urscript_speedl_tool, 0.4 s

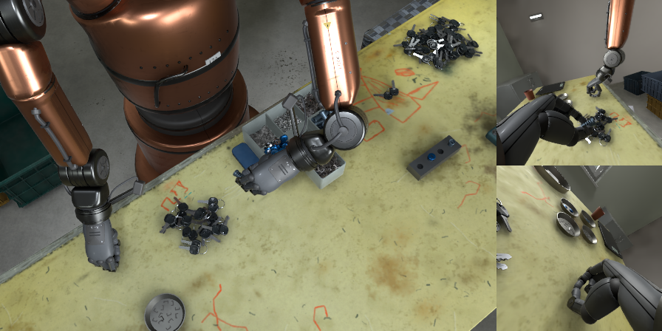R -318 909 284, 0 100 -2, 3 -2 -100, 0, tips 15 32 90, 16 43 92, 5 36 61, -9 34 54. L -53 780 396, -57 78 28, 60 16 79, 0, tips 14 -30 104, 13 -50 106, 6 -37 57, -8 -35 50. Camera 913, -5 88 47, 100 6 0

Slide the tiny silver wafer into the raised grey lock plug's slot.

speedl(in_tool([-0.001, -0.001, -0.001, 0.00, -0.01, 0.65]), a=5) # right
rq_move(255) # right
set_thumb([0.000, -0.006, 0.000]) # right
set_index([-0.003, 0.011, 0.000]) # right
set_middle([0.000, 0.000, 0.000]) # right
set_ring([0.000, 0.000, 0.000]) # right
speedl(in_tool([0.000, 0.000, 0.000, 0.00, 0.00, 0.00]), a=5) # left
rq_move(254) # left
set_thumb([0.000, 0.000, 0.000]) # left
set_index([0.000, 0.000, 0.000]) # left
set_middle([0.000, 0.000, 0.000]) # left
set_ring([0.000, 0.000, 0.000]) # left
